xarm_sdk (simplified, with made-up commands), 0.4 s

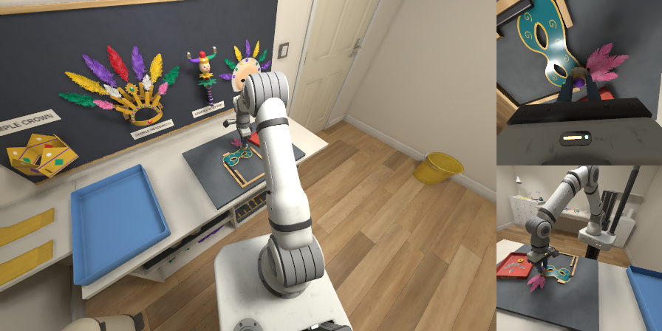R 679 -9 70, 0 0 -100, 100 9 0, 25. Camera -2 132 708, 62 -15 -77, -24 -97 0
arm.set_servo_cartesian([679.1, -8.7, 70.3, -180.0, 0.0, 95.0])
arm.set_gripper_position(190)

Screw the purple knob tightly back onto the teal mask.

arm.set_servo_cartesian([679.4, -8.7, 69.9, -180.0, 0.1, 42.4])
arm.set_gripper_position(113)
